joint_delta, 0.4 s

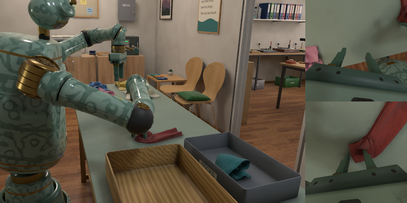R joints 79 25 -77 110 111 -123 69, 446 -74 21, 4 -1 -100, 82 -57 4, 41. L joints 123 51 -92 121 148 -118 81, 419 206 212, 1 0 -100, -50 -87 -1, 60. Torso joints 246. Base. Camera 163 -1093 469, 30 91 -28, 95 -31 2

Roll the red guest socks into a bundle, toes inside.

R494502504494499504489491 L500499500499500499500500 B500500500
